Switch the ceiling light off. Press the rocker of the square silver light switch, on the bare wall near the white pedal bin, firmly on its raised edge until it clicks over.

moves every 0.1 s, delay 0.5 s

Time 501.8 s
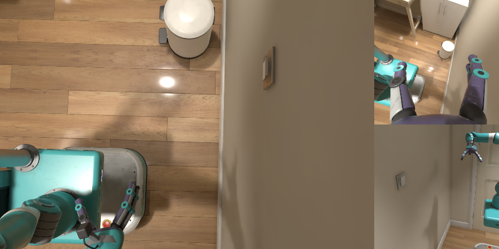C585 R458675230488557582595482527106t500437622i510562623m490562623e404654206

hold
Rt500506503i500497501m500497501
Rt500527508i500483506m500483506
Rt500555507i500465509m500465509
Rt500575493i500455506m500455506
Rt500573478i500459502m500459502
Rt500548478i500474499m500474499
Rt500518489i500493499m500493499
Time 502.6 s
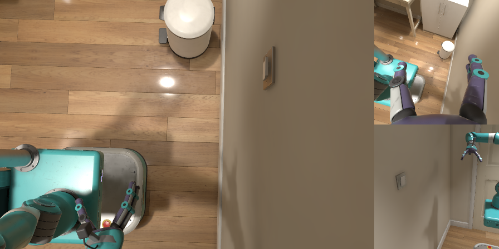C585 R458675230488557582595482527099t500445626i510558625m490558625e404654206

Rt500506496i500491498m500491498
Rt500504497i500487492m500487492
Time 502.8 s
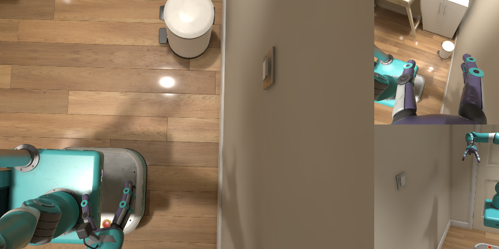C585 R458675230488557582595482527054t500473631i510541631m490541631e404654206

Rt500492502i500486478m500486478
Rt500486501i500492464m500492464
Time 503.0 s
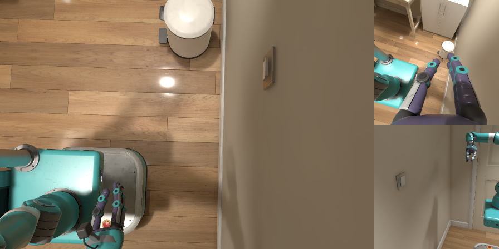C585 R458675230488557582595482527000t500518621i510519632m490519632e404654206

Rt500485501i500497466m500497466
Rt500486503i500502480m500502480
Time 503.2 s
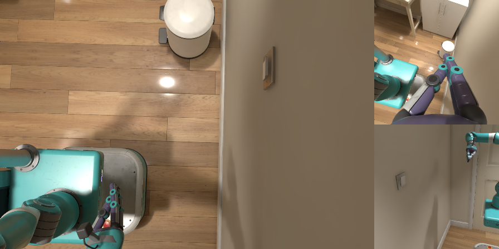C585 R458675230488557582595482527000t500518620i510519632m490519632e404654206

Rt500484508i500500488m500500488
Ri500499491m500499491
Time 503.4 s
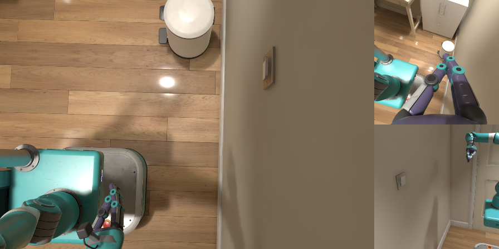C585 R458675230488557582595482527000t500516621i510512626m490512626e404654206

Rt500483512
R503500504499502500500
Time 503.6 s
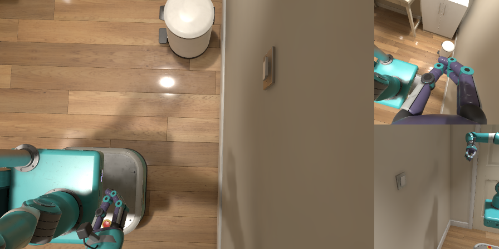C585 R458675230488557582595482527000t500519615i510508609m490508609e404654206

R507500510498506501500t500482513i500499493m500499493
R511500518497510501500t500482514i500499493m500499493
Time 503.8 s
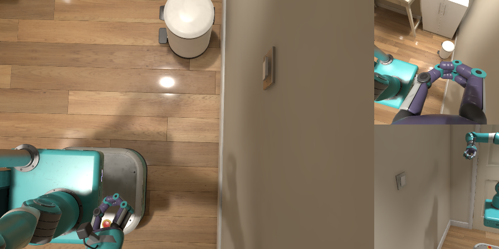C585 R458675230488557582595482527000t500522606i510513602m490513602e404654206

R515500524497514501500
R519499528497517501500
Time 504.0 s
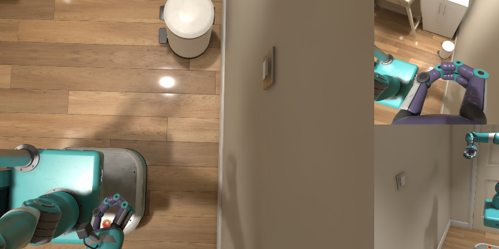C585 R458675230488557582595482526000t500523605i510513601m490513602e404654206

R521499531497519501500t500481515m500499493
R522499532497520502500i500499493
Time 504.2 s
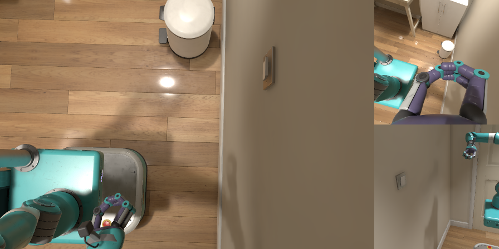C585 R460675233492558581596483522000t500523605i510513601m490513601e403654206

R522499532498521502500
R523499532499521502500t500481515
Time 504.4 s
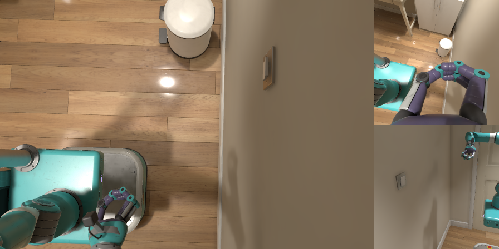C585 R464675238499560580598485513000t500523604i510513601m490513601e401654207

R522499532499520501500i500500493m500500493
R522499532500520501500
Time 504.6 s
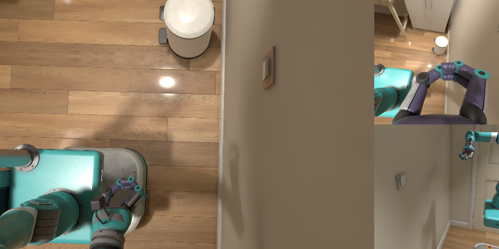C585 R468675245509562578599486500000t500523604i510513601m490513601e400654207

R523500532501520501500t500480516
R523500532502520500500t500480516
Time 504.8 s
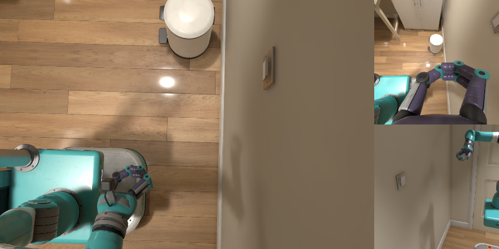C585 R472675250516564576599488490000t500523604i510513601m490513601e399654207

R524500532503520500500i500500493m500500493
R523500531504520499500
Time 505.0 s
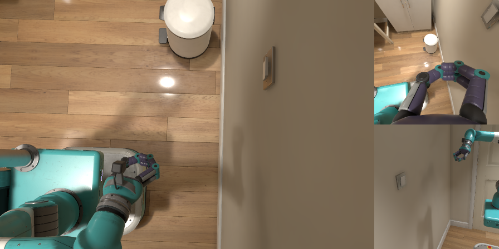C585 R476675257525565572597489476000t500523604i510513601m490513601e399654207

R524501531505520498500
R523501531505519497500t500479516i500501493m500501493
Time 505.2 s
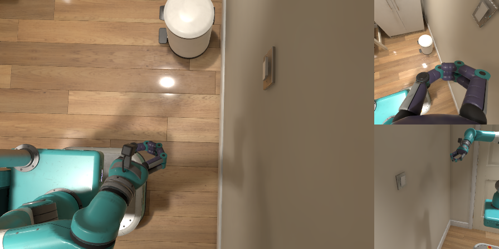C585 R482676265536565567591491460000t500523603i510514600m490514600e400654208

R524501531506519497500
R524501530506519496500
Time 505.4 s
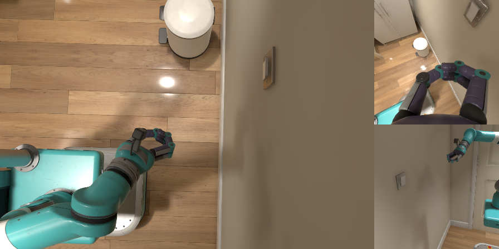C585 R487676271545564562585492447000t500523603i510514600m490514600e403654209

R524502529506519495500i500501494m500501494
R525502528506518494500t500479518i500502495m500502495
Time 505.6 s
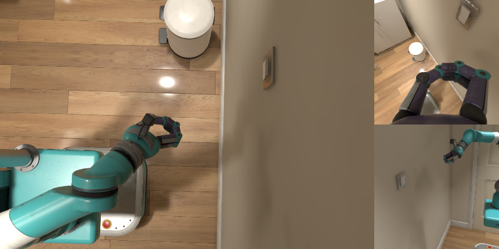C585 R491676276552562559579493439000t500523603i510514600m490514600e406654211

R526503527506518493500t500488508i500499495m500499495
R527503525506518492500t500493505i500498497m500498497
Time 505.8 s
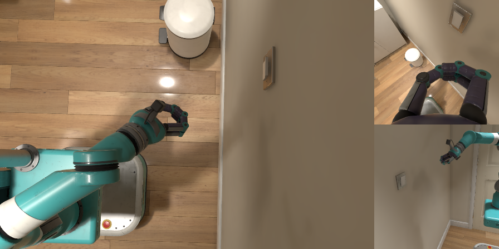C585 R497676284562558552567495426000t500523602i510514599m490514599e409655214

R527503524506517491500
R527504521505516491500i500497499m500497499
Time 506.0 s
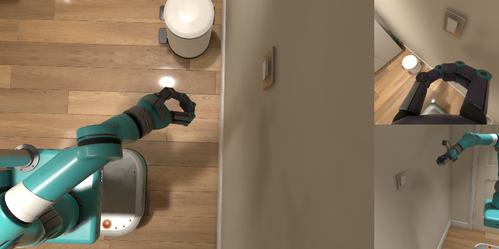C585 R502676289570554546557496418000t500507616i510515594m490515594e413656219

R526505516505515492500
R523505511504513493500t500501500i500498500m500498500
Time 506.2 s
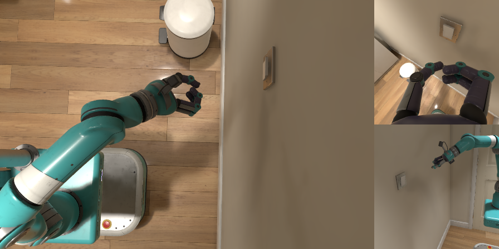C585 R508677295578550538546497411000t500501620i510515592m490515592e417658225

R518504505502510494500i500498500m500498500
R511503502501506496500
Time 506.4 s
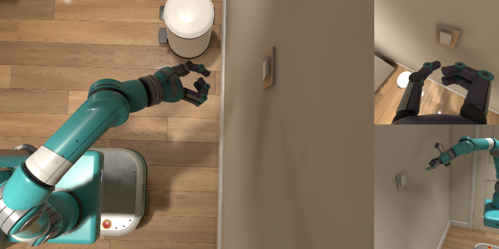C585 R513677300584544531535498406000t500499622i510513591m490513591e421662231

R505501500501503498500
hold
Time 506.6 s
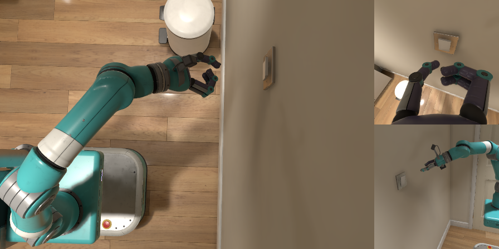C585 R519679303589539523526500403000t500498622i510512591m490512591e425666238

hold
R501501500t500501500i500499500m500499500
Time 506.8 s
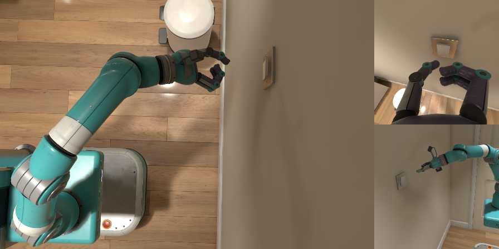C585 R522679303592535518519500402000t500499622i510511591m490511591e428669242

R508507500
R516515500
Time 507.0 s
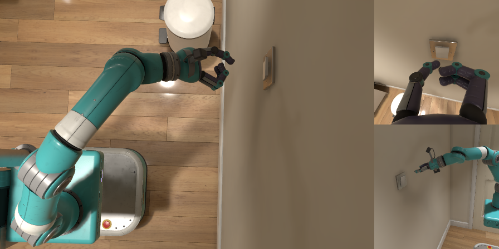C585 R523680303592534517518500402000t500499622i510510591m490510591e429671243

R525521501
R530521500
R530517500
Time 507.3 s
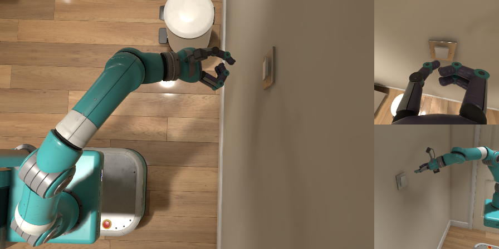C585 R523680303592534517518500402000t500499622i510510591m490510591e429671244

R527510499
R520505500
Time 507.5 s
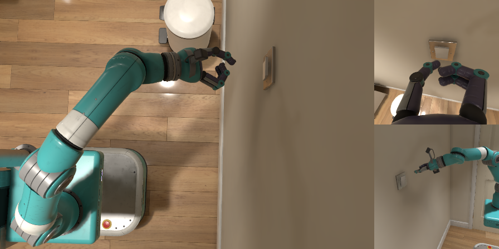C585 R525681303592534517518500402000t500500622i510509590m490509591e431672244

R513501499
R509500500
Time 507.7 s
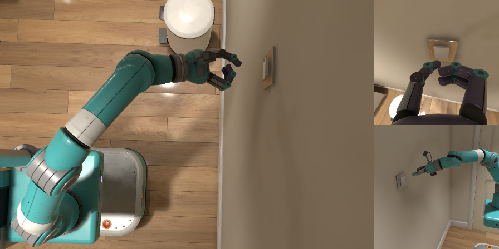C585 R530686304592534517518500402000t500500622i510509590m490509591e435676246

R507499500
R506500500
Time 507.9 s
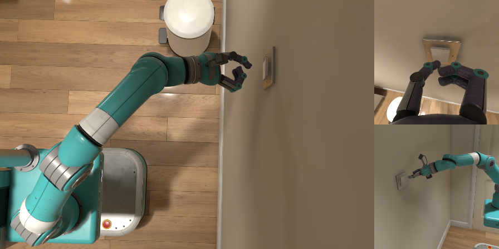C585 R536689304592534517518500402000t500500622i510509590m490509591e439681248

R505500499
hold
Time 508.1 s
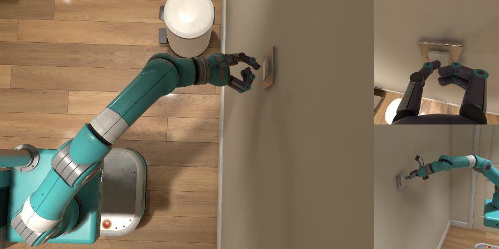C585 R540690304592534517518500402000t500500622i510509590m490509591e442684249

hold
R495500500t500499501
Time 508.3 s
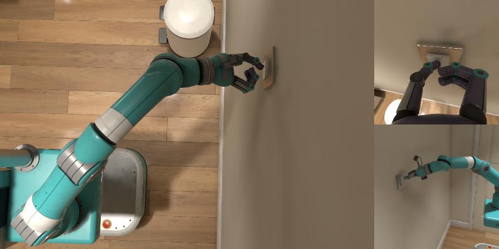C585 R542690304592534517518500402000t500500622i510509590m490509591e443686250

R486499500
R472495501
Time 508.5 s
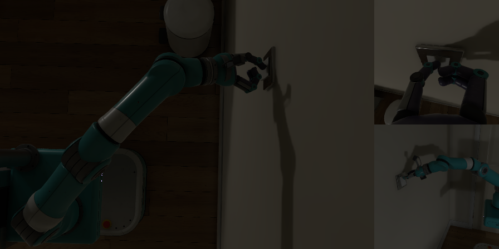C585 R542690304592534517518500402000t500501622i510509590m490509591e444687250

R462490501
R459486501
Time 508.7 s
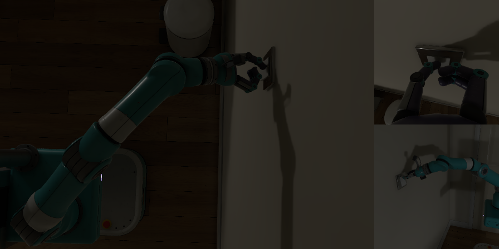C585 R542690304592534517518500402000t500501622i510509590m490509591e444687250

R461484500
R468485500
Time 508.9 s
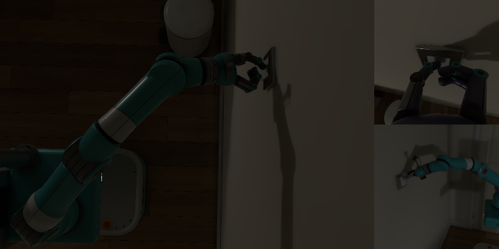C585 R541690304592534517518500402000t500500622i510509590m490509591e442684249

R476487500
R488493500
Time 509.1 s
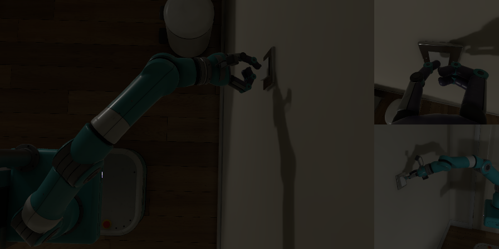C585 R533688304593534517518500402000t500500623i510509590m490509591e436677246

hold
R500500501
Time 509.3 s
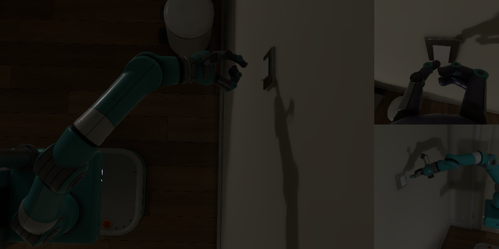C585 R527685304593534517518500402000t500500623i510509590m490509591e430671244

hold
R500500500
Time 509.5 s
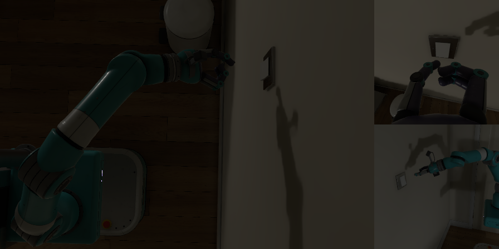C585 R519682304593534517518500402000t500500623i510509590m490509591e427669242

hold
hold
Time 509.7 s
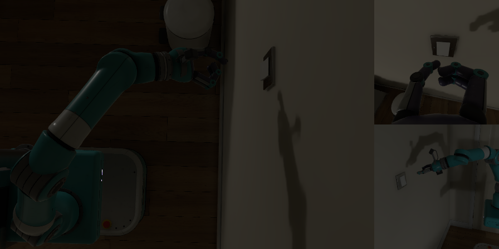C585 R518681304593534517518500402000t500500623i510509590m490509591e426668242

hold
hold
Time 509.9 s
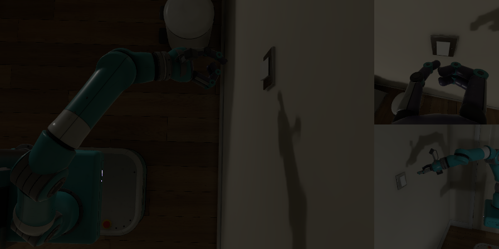C585 R518681304592534517518500402000t500500623i510509590m490509591e426669242

hold
hold
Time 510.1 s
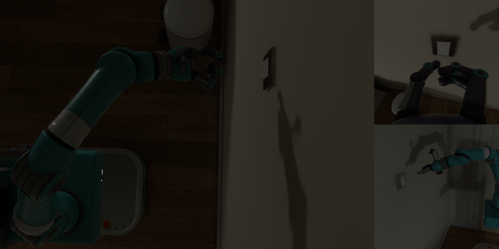C585 R518681304592534517518500402000t500500623i510509590m490509591e426669242

hold
hold
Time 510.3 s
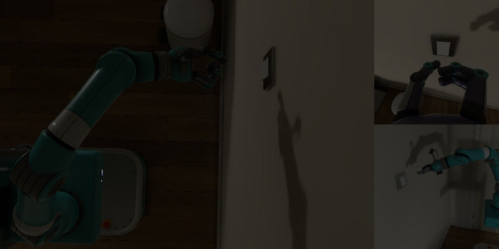C585 R518681304592534517518500402000t500500623i510509590m490509591e426669242

hold
hold
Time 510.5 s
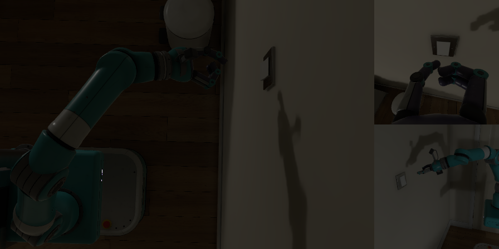C585 R518681304592534517518500402000t500500623i510509590m490509591e426669242

hold
hold
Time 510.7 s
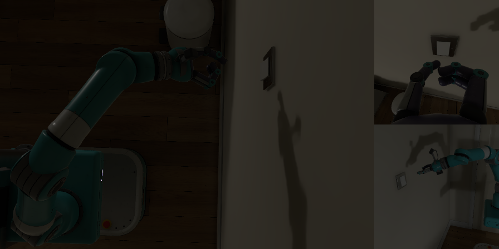C585 R518681304592534517518500402000t500500623i510509590m490509591e426669242

done
